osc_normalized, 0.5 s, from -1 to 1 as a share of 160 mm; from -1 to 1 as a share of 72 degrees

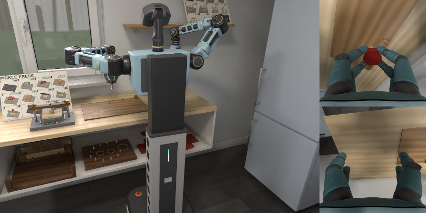R 348 -219 317, 0 0 -100, 0 100 0, 112, tips 19 -66 131, 19 66 131, -19 66 131, -19 -66 131. L 449 229 197, 2 -1 -100, 85 52 1, 18, tips 19 16 131, 19 -18 131, -19 -18 131, -19 18 131. Base. Camera -1171 376 656, 88 -28 -38, -30 -95 1

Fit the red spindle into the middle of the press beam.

[-0.001, 0.004, 0.001, 0.000, 0.000, 0.000, -1.00, 0.000, 0.000, 0.000, 0.000, 0.000, 0.000, 0.000, 0.000, 0.000, 0.000, 0.000, 0.000, -0.311, 0.705, 0.087, 0.002, -0.001, 0.214, 0.94, 0.000, 0.000, 0.000, 0.000, 0.000, 0.000, 0.000, 0.000, 0.000, 0.000, 0.000, 0.000, 0.000, 0.000, 0.000]
